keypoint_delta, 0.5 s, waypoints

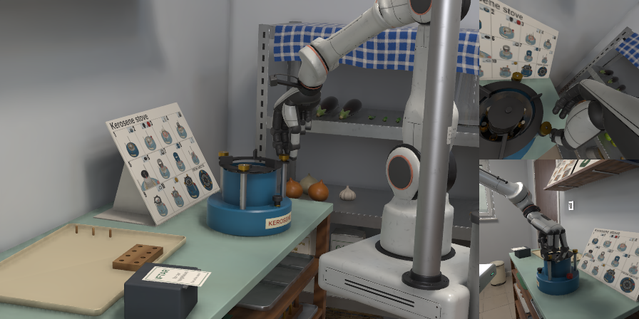R 138 416 2051, 0 100 0, -31 0 95, 33, tips 17 38 177, 34 92 178, 9 92 178, -14 58 93, -30 55 84. Base. Camera 607, 0 21 98, 100 -2 0

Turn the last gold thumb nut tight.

R494500482502500496500500505t505500500i500499500m500500500r500500500l500500500 B500500500
